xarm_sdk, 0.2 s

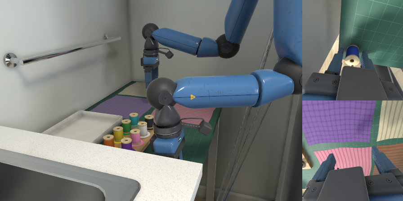R 487 -226 112, 0 0 -100, 0 -100 0, 94. L 279 313 28, -14 1 -99, -9 -100 0, 45. Base. Camera 180 846 437, 26 -90 -35, -96 -27 -3
right.set_servo_cartesian([486.8, -226.3, 112.4, 180.0, 0.0, 0.0])
right.set_gripper_position(850)
left.set_servo_cartesian([278.6, 313.2, 28.3, -179.9, 8.0, -5.2])
left.set_gripper_position(411)
base.move(0.0, 0.0, 0.0)

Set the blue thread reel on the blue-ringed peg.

right.set_servo_cartesian([486.9, -226.3, 112.3, 180.0, 0.0, 0.0])
left.set_servo_cartesian([278.8, 313.3, 28.4, -179.9, 7.9, -5.2])
left.set_gripper_position(248)
base.move(-0.1, 0.0, 0.0)
